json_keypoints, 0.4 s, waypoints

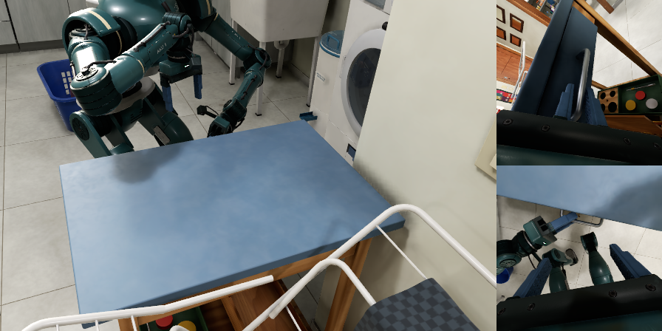R 292 -142 913, 7 -2 -100, -21 -98 0, 96. L 349 -144 746, 3 -96 -28, -33 25 -91, 19. Base. Camera 945 -1002 1494, -36 71 -60, 87 49 5
{"right": {"points": [282.9, -140.0, 1032.6, 304.0, -85.2, 912.9, 279.2, -198.6, 913.0]}, "left": {"points": [345.6, -28.9, 778.8, 342.6, -139.3, 728.1, 355.5, -149.0, 763.2]}, "base": [0.0, 0.0, 0.000]}

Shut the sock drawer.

{"right": {"points": [282.8, -140.0, 1032.5, 304.0, -85.2, 912.9, 279.1, -198.6, 912.9]}, "left": {"points": [346.8, -28.8, 778.8, 341.5, -136.8, 719.9, 359.9, -151.0, 770.7]}, "base": [0.1, 0.0, 0.000]}
